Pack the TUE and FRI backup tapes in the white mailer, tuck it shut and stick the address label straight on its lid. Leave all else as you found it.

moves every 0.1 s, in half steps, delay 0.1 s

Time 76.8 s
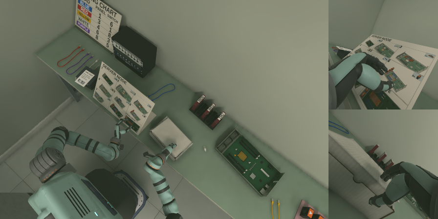C566 R540801311528593526568462563054t512503605i518569605m504571605e543774216 L473789350576522561553534422027t512481604i518441605m503440605e385771323

R493522490t500501500 L417470559522502523500
R496520493 L416468558521504525500
R496518493m500497499 L416466555519504526500
R497510494 L414468554518504528500
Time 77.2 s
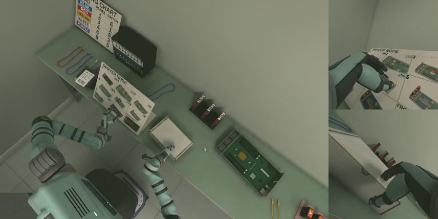C566 R539806309528592526568462563056t512504605i517571605m504574605e542775214 L454783363573527562541555428027t512481604i518441605m503440605e369752330

Rm500495499 L413470555517504529500
R500504497i501498500 L413472555515506531500
R501498499t500501500m500496500 L413476555514506532500
R505464494499498501500t500507500i501495500m500492500 L413482555511506532500
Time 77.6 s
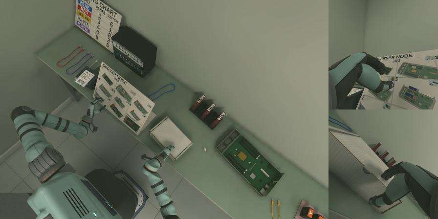C566 R539806309528592526568462563056t512504605i517572605m504574605e542775214 L435778376569536562523571433027t512481604i518441605m503440605e359729332

R514426491500494500500t500511500m500490500e528480496 L411488554510506534500
R524432498503482500500i500495500m500495500 L411496551510506534500
R530458509504470498500t500503500i500495500m500496500 L411504551508504535500
R533480514507466498500i500499500m500499500 L411514551505504535500
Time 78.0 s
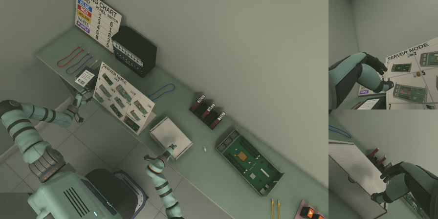C566 R543794310525592531559461571039t512514605i517565605m504565605e551767212 L415778388561549562500578438027t512481604i518441605m503440605e355713330

R533490514507466498500t501507499i500494500m500496500 L412522550505504535500
R533494514507464498500t500501500i500499500m500500501 L414528548505502535500
R533494514507464498500t501509499i500493499m500497500 L417534548504502534500
R533492514507464498500t500498500i500501500m500501500 L422544548502500532500
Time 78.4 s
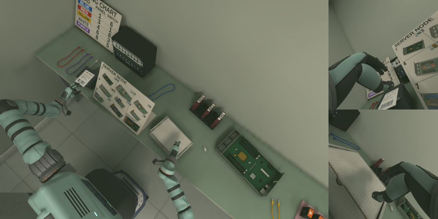C566 R550793314517590541538456582033t513517604i517562605m504563605e561756208 L395786400549562562477577441027t512481604i518441605m503440605e355713330

R533494514507466498500i500502500e518472492 L431552548502500532500e510542510
R533496514507466498500e527450501 L463566548501500523500
R533494514507464498500e529440510 L500576547500498511500
R534494516506464500500 L511552529
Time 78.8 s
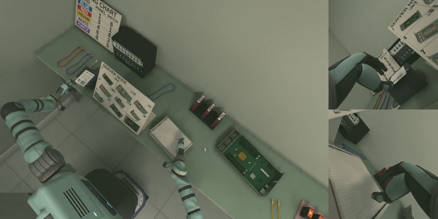C566 R557792318507587548514451586035t513515604i517563605m504564605e567746207 L386800411538568562464573442027t512481604i518441605m503440605e359727332

R532494516506464500500 L509518508
R532492513507464498500
R530492512507466498500
R519494506504478501500
